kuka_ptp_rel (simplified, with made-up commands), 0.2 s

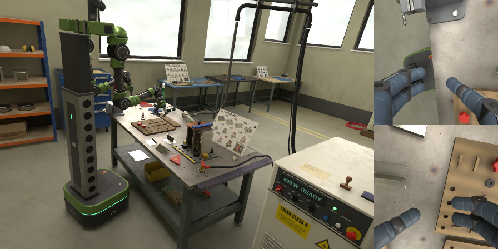R joints 5 -2 109 -41 -98 -106, 445 -328 925, 0 -1 -100, -2 100 -1, 39, tips 0 -28 130, 12 28 131, -12 27 131. L joints -9 1 116 7 -94 164, 444 161 972, -26 13 -96, 85 -43 -29, 30, tips 0 24 146, 12 -23 147, -12 -23 147. Torso joints 719. Base. Camera -952 -1634 1617, 75 55 -36, 62 -78 10

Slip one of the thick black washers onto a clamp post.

R: PTP_REL {A1 -7.63, A2 -0.32, A3 -3.73, A4 0.01, A5 1.12, A6 5.20}
L: GRIP(30.3)
